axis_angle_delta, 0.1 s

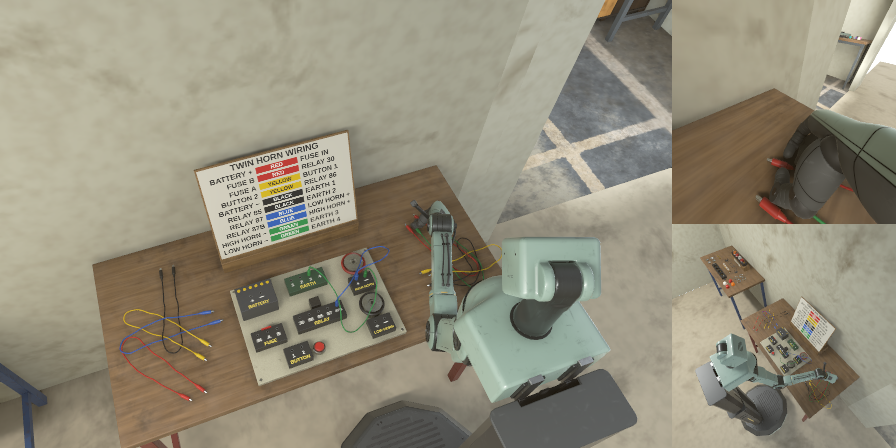R 702 -231 2, 38 29 -88, 45 -89 -10, 9, tips 22 37 129, 23 76 131, 8 52 89, -14 48 80. Base. Camera -202 447 1574, 52 -21 -83, -34 -94 3

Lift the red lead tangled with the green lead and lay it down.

position: 0.0 0.0 -0.5; rotation: -0.13 -0.40 -0.91 0.1; gripper: 0.9; thumb: -0.1 0.0 0.0; index: 0.0 0.0 0.0; middle: 0.0 0.0 0.0; ring: 0.0 0.0 0.0
